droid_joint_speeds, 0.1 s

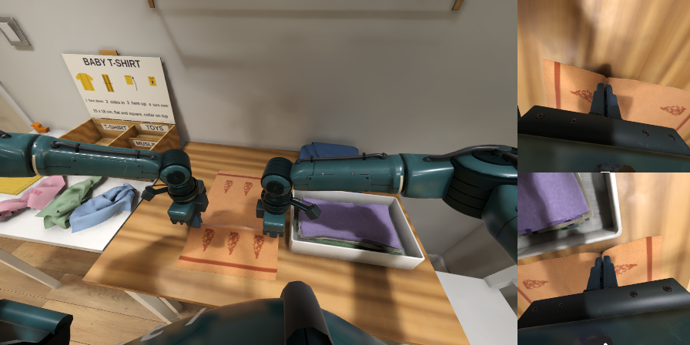R joints 85 9 -105 93 83 -75 -6, 407 25 817, 1 0 -100, -100 -2 -1, 2. L joints 95 55 -118 115 81 -66 -28, 400 242 817, 2 0 -100, 100 2 2, 2. Torso joints 362. Base. Head 10 42. Camera 112 14 1297, 73 13 -67, 17 -99 0

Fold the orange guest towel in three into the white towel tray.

[0.27, 0.09, 0.26, 0.19, 0.16, -0.25, 0.07, 1.00, 0.31, 0.16, 0.21, 0.22, 0.17, -0.29, -0.02, 1.00, 0.000, 0.000, 0.000, 0.00, 0.00, 0.00]
